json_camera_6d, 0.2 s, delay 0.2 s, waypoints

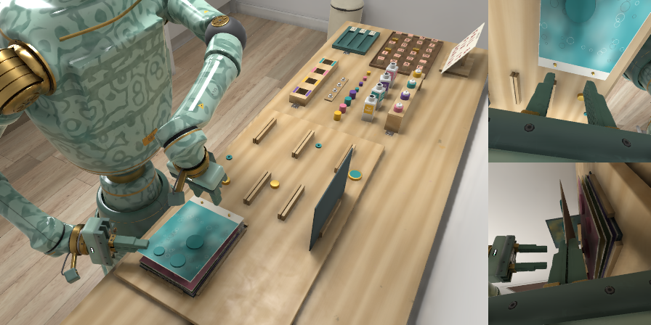R -223 185 891, 99 8 -7, -2 77 63, 0. L -80 72 887, 15 56 82, -86 -34 39, 40. Base. Camera 813, -3 -73 -69
{"right": {"position": [-0.223, 0.185, 0.891], "rotation": [-0.103, 0.630, -0.770, -0.020, 0.772, 0.635], "gripper": 0.000}, "left": {"position": [-0.080, 0.072, 0.887], "rotation": [-0.494, 0.759, -0.424, -0.856, -0.339, 0.390], "gripper": 0.040}, "base": [0.000, 0.000, 0.000]}

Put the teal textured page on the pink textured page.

{"right": {"position": [-0.224, 0.190, 0.896], "rotation": [-0.106, 0.678, -0.727, -0.060, 0.726, 0.686], "gripper": 0.000}, "left": {"position": [-0.069, 0.039, 0.960], "rotation": [-0.494, 0.759, -0.424, -0.856, -0.339, 0.390], "gripper": 0.037}, "base": [0.000, 0.000, 0.000]}
